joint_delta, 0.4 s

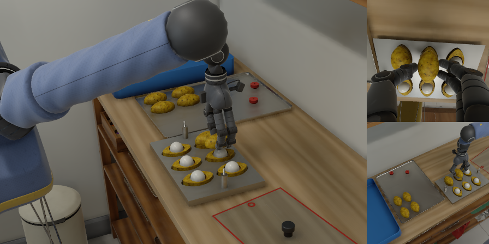R joints 132 49 -129 125 -71 18 -101, 624 -304 85, 1 0 -100, -15 -99 0, 47, tips 0 -35 176, 15 34 178, -15 34 178. Torso joints 536. Base. Camera -160 -1623 958, 40 79 -47, 87 -48 -6

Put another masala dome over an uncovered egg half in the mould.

R487501498499506488492485t500504499i500497499m500497500 B500500500
